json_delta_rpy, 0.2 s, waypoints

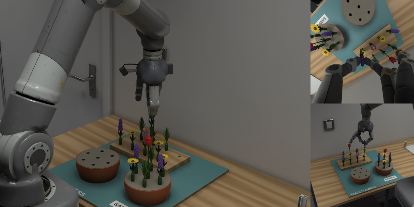R 623 169 1117, 5 3 -100, 57 82 5, 4, tips 0 -15 174, 30 102 174, 0 12 177, -30 103 173. Base. Camera -396 -878 1724, 65 66 -37, 72 -69 3

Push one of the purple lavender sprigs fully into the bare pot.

{"arm": {"position": {"x": -89.9, "y": 22.9, "z": -10.3}, "rotation": {"roll": -0.4, "pitch": 0.3, "yaw": 0.0}, "grip": 0.00, "thumb": {"thumb_x": 0.0, "thumb_y": 23.0, "thumb_z": -12.1}, "index": {"index_x": 0.0, "index_y": -5.0, "index_z": 1.9}, "middle": {"middle_x": 0.0, "middle_y": -35.8, "middle_z": -21.6}, "ring": {"ring_x": 0.0, "ring_y": 5.6, "ring_z": -3.9}}, "base": {"forward": 0.8, "left": 0.0, "turn_left": 0.0}}
